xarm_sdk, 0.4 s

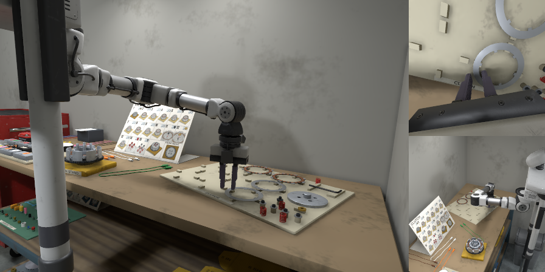R 553 -341 39, 0 0 -100, 14 -99 0, 23. Base. Camera -174 -592 299, 90 42 -14, 43 -90 4
arm.set_servo_cartesian([553.3, -340.5, 39.2, 179.9, -0.3, 7.8])
arm.set_gripper_position(176)
base.move(0.0, 0.0, 0.0)

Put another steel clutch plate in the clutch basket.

arm.set_servo_cartesian([553.0, -339.6, 26.1, 179.9, -0.3, 8.3])
base.move(0.1, 0.0, 0.0)
